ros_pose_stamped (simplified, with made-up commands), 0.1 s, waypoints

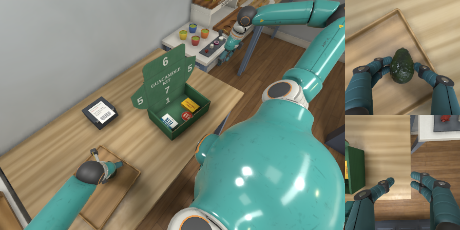R 378 -473 991, 19 0 -98, 1 -100 0, 34, tips 0 -26 145, 12 25 146, -12 25 147. L 440 258 861, 32 -15 -94, -42 -91 0, 46, tips 0 32 146, 12 -29 147, -12 -34 147. Base. Camera 104 239 1564, 37 -42 -83, -76 -65 -1
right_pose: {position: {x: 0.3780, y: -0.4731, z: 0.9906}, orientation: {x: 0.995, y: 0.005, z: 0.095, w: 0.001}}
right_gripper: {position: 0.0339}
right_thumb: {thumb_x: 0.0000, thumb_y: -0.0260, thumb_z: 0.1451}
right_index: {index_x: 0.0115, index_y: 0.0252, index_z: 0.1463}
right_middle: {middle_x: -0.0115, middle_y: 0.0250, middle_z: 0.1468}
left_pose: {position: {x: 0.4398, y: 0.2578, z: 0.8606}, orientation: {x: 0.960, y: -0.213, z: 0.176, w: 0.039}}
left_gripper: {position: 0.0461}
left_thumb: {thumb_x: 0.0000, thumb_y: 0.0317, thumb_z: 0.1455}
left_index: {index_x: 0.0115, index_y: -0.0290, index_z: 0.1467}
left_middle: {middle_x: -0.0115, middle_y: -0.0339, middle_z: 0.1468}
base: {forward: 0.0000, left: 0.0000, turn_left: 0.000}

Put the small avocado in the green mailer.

right_pose: {position: {x: 0.3780, y: -0.4732, z: 0.9913}, orientation: {x: 0.995, y: 0.000, z: 0.098, w: 0.001}}
right_gripper: {position: 0.0341}
right_thumb: {thumb_x: 0.0000, thumb_y: -0.0260, thumb_z: 0.1450}
right_index: {index_x: 0.0115, index_y: 0.0253, index_z: 0.1463}
right_middle: {middle_x: -0.0115, middle_y: 0.0255, middle_z: 0.1467}
left_pose: {position: {x: 0.4398, y: 0.2578, z: 0.8736}, orientation: {x: 0.960, y: -0.213, z: 0.176, w: 0.039}}
left_gripper: {position: 0.0311}
left_thumb: {thumb_x: 0.0000, thumb_y: 0.0237, thumb_z: 0.1440}
left_index: {index_x: 0.0115, index_y: -0.0231, index_z: 0.1457}
left_middle: {middle_x: -0.0115, middle_y: -0.0270, middle_z: 0.1458}
base: {forward: 0.0005, left: 0.0004, turn_left: -0.001}
